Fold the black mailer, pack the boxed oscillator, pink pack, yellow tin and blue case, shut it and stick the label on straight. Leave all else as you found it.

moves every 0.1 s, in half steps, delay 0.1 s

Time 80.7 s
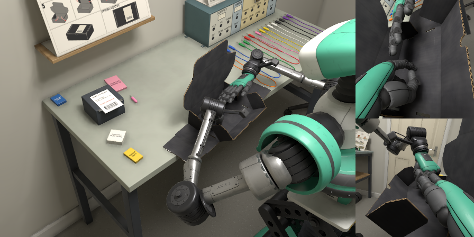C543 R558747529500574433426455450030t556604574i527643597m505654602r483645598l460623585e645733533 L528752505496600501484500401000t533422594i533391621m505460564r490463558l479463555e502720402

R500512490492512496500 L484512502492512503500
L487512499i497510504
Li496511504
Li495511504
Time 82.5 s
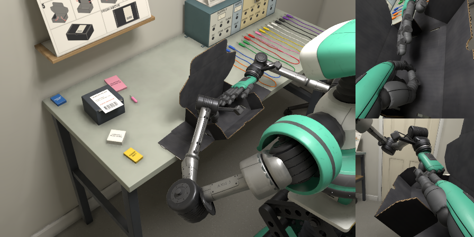C543 R559748527496573431422454456030t556604574i527643597m505654602r483645598l460623585e648734532 L524751508497600501485500401000t533422594i527392622m505460564r490463558l479463555e502720404

hold
R496504505
R493504510498500497500 Li495504502
R490502517499498496500 Li496504502
R490504520498494497500 Li497506502
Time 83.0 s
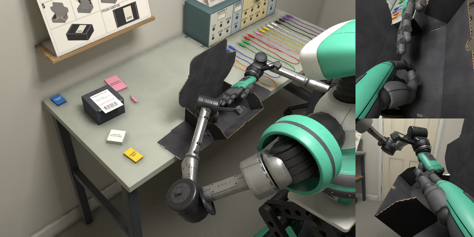C543 R558748527496573432422455456030t556604574i527643597m505654602r483645598l460623585e648734532 L524752508497600501485500401000t533422594i526391621m505460564r490463558l479463555e502720404

R490508520494492499500 L494516499i497506502
R492510513494494499500 L498504494
L501492487491496501500i500506502
L502476479496484498500i502507503
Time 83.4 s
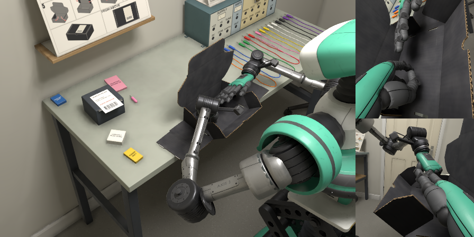C543 R557748530498573432424454453030t556604574i527643597m505654602r483645598l460623585e644733533 L524752508496600500486499401000t533422594i523389621m505460564r490463558l479463555e502720404

L506464471503474493500i503505502
L504448472508476484500i504498499
L504434478511486475500i504495498
L499426486514496468500
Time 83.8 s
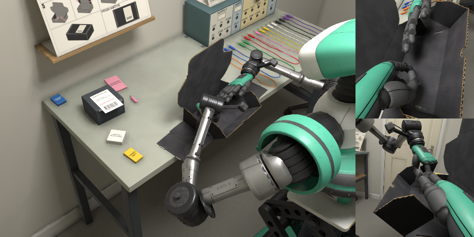C543 R557748531498573432424455453030t556604574i527643597m505654602r483645598l460623585e644733534 L525745503501600502500502400000t533422594i526396624m505460564r490463558l479463555e501718399

L499426488514502465500
L502434489516504464500
L511446485516504464500
L525468477516504464500
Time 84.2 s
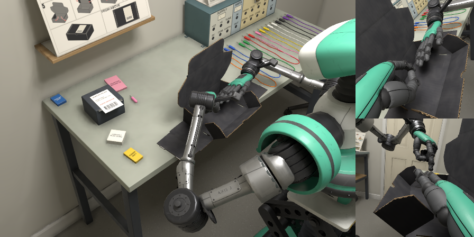C543 R557748531498573432424455453030t556604574i527643597m505654602r483645598l460623585e643733534 L526730500524596512502512401000t533422594i528391622m505460564r490463558l479463555e500714391

L541492468519504464500
L551512461519504464500
L560522457519504464500
L563526454517504463500
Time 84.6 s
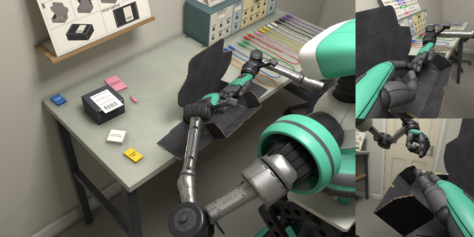C543 R557748531498573432424455453030t556604574i527643597m505654602r483645598l460623585e643733533 L534726494547585523503524403000t533422594i528391622m505460564r490463558l479463555e504712378

L563528454517504463500
L563528457517504465500
L564530459517502465500
L563536461517500465500
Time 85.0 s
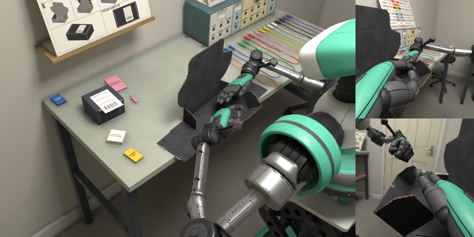C543 R557748531498573432424455453030t556604574i527643597m505654602r483645598l460623585e643733533 L548731485566568531508535407000t533422594i528391622m505460564r490463558l479463555e510709364

L564544469517496465500
L561558485515490467500
L560572504512482469500
L556584519510476473500e630580502
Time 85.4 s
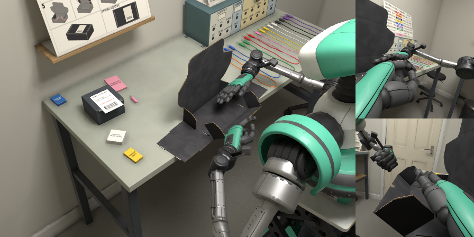C543 R557748531498573432424455453030t556604574i527643597m505654602r483645598l460623585e643733534 L561739480579546541520543412000t533422594i528391622m505460564r490463558l479463555e528721356

L552586531510472476500e635572516
L546572550509470481500e628564533
L543554570507470485500
L535528589504468492500
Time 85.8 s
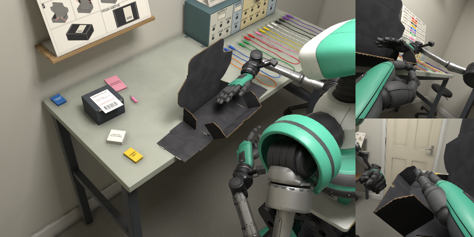C543 R557748531499573432424455453030t556604574i527643597m505654602r483645598l460623585e643732533 L572755486576529558544544422000t533422594i528391622m505460564r490463558l479463555e555737359

L527510592505470496500
L514500564503480500500
hold
hold
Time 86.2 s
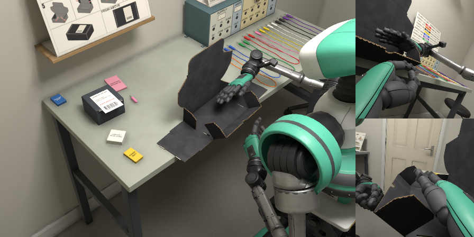C543 R557748531499573432424455453030t556604574i527643597m505654602r483645598l460623585e643732533 L577758503565523573559544433000t533422594i528391622m505460564r490463558l479463555e573745371

hold
hold
hold
R492498499495500494500
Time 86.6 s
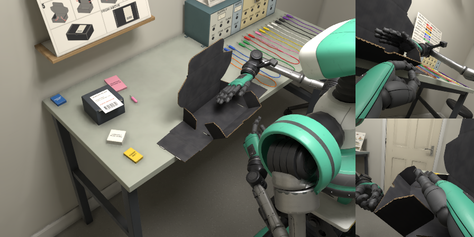C543 R557748531499573432424455453030t556604574i527643597m505654602r483645598l460623585e643732533 L577758503564523573560544433000t533422594i528391622m505460564r490463558l479463555e573745371

R482488499
R473482500496502491500
R471480504496504491500
R470480507497504490500
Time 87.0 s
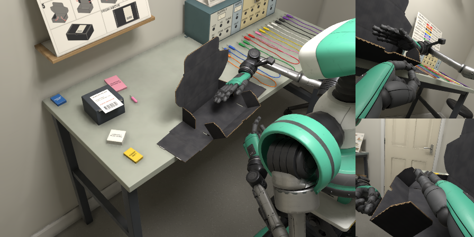C543 R554746530501573431422457454030t556604574i527643597m505654602r483645598l460623585e641731534 L577759503564524573560544433000t533422594i528391622m505460564r490463558l479463555e573745371

R471482511496506491500
R471482518495506489500
R476480522493506487500
R484472519495506486500
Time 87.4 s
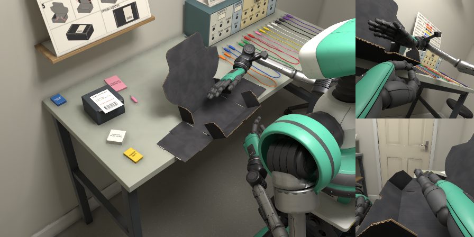C543 R548742533503571430418461458030t556604574i527643597m505654602r483645598l460623585e635729536 L577759503564524573560544433000t533422594i528391622m505460564r490463558l479463555e573745371

R492468513495508486500
R500476507
R501490502
hold
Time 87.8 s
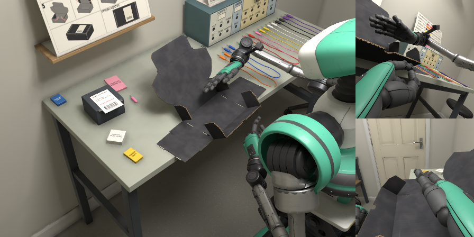C543 R546737536506568427413467463030t556604574i527643597m505654602r483645598l460623585e632726538 L577759503564524573560544433000t533422594i528391622m505460564r490463558l479463555e573745371

hold
hold
hold
R500498497
hold
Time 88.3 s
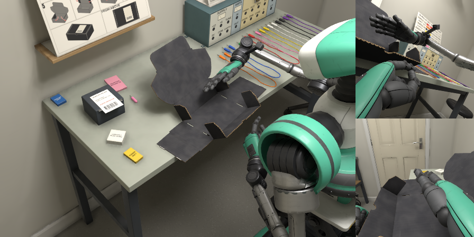C543 R546736536506568427413467463030t556604574i527643597m505654602r483645598l460623585e632726538 L577759503564524573560544433000t533422594i528391622m505460564r490463558l479463555e573745371

hold
hold
R488502521496500495500
R477506536495500489500
R481514531495498489500
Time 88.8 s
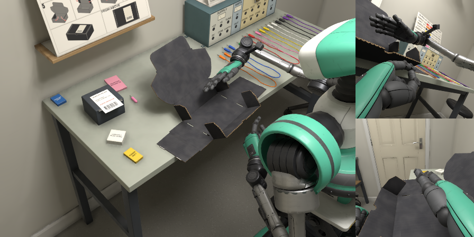C543 R546737536506568427413468463030t556604574i527643597m505654602r483645598l460623585e631725538 L577759503564524573560544433000t533422594i528391622m505460564r490463558l479463555e573745371

R495524514
R514522495501496504500
R528516484504494512500
R535516477506492518500
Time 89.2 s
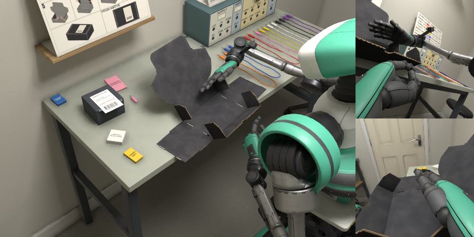C543 R544740540510566425412470462030t556604574i527643597m505654602r483645598l460623585e625722538 L577759503564524573560544433000t533422594i528391622m505460564r490463558l479463555e573745371

R535520477504490519500
R534524478503488518500
R531528478502488516500
R524532478501490514500
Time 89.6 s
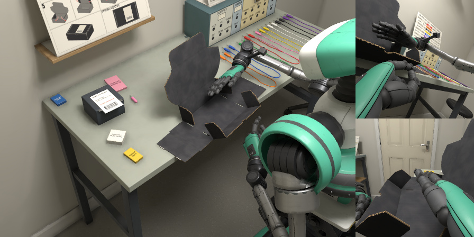C543 R551743536505570429420461455030t556604574i527643597m505654602r483645598l460623585e633727537 L577759503564524573560544433000t533422594i528391622m505460564r490463558l479463555e573745371

R515534479498492511500
R508526487496494505500
hold
R500516497
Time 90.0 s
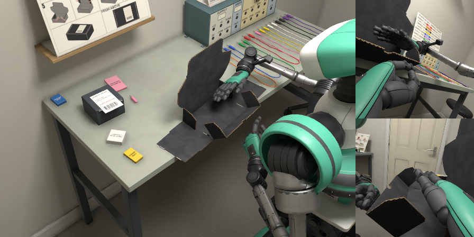C543 R554747533501573432427454449030t556604574i527643597m505654602r483645598l460623585e637731534 L577758503564524573560545433000t533422594i528391622m505460564r490463558l479463555e573745371

hold
hold
L489496523
L479490542497496500500
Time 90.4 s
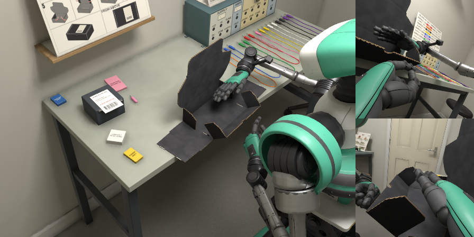C543 R554747533501574433428454449030t556604574i527643597m505654602r483645598l460623585e637731534 L577759503564524573560544433000t533422594i528391622m505460564r490463558l479463555e573745371

L475480548496490501500
L478474538494484502500
L481474529494480502500
L482480526493478500500i501499499
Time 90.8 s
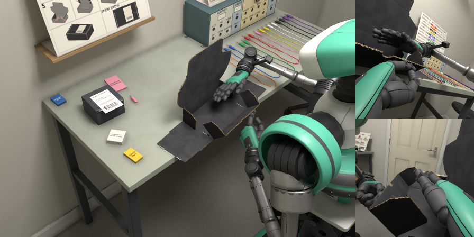C543 R554747533501574433428454449030t556604574i527643597m505654602r483645598l460623585e637731534 L573755511560526576563543436000t533422594i528391622m505460564r490463558l479463555e566748376

L483488525493478500500
R499514496494498495500 L485492523496480501500i500497499
R496520498501500502500 L490496517497488500500
R494528499507500510500e509504499
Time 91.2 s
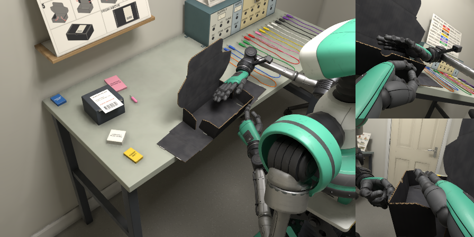C543 R554747533501574433428454448030t556604574i527643597m505654602r483645598l460623585e637731534 L569752516548529583572541444000t533422594i530393622m505460564r490463558l479463555e558749379

R493532500512500516500 Li500496499
R491534501513500518500 L498502501
R491534501513500518500 Li499496498
R493534500512500516500
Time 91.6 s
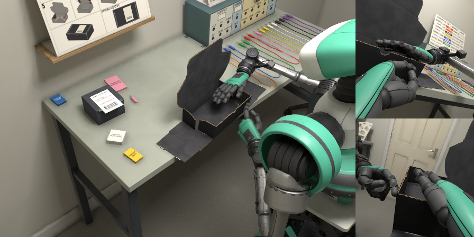C543 R552751534490581443433452443030t556604574i527643597m505654602r483645598l460623585e640731534 L569752517546529584573541445000t533422594i529391622m505460564r490463558l479463555e557749380

R496530498506500508500
Li500497499
Li500501501
Li500502501
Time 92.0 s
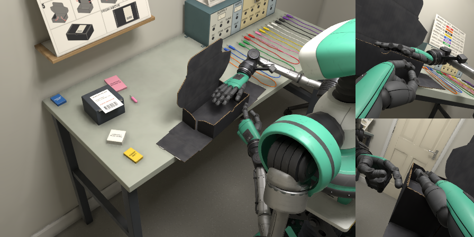C543 R550753535483585450437451439029t555604574i527643597m505654602r483645598l460623585e641732534 L569752517546529584573541445000t533422594i528388620m505460564r490463558l479463555e557749380

hold
L498492484498506504500
L498480450494518512500i501501500
L487472428490528520500
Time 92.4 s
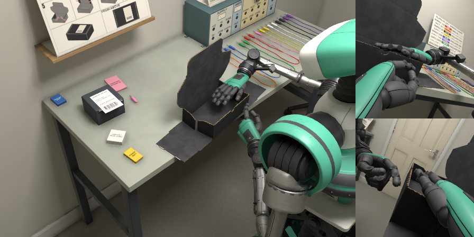C543 R550753535483585450437451439029t555604574i527643597m505654602r483645598l460623585e641732534 L569751515548531582571542443000t533422594i528390621m505460564r490463558l479463555e554749379

L473468428489532523500
R502522496494500499500 L456462443490532524500
L441458459493530527500
L429456467494528529500
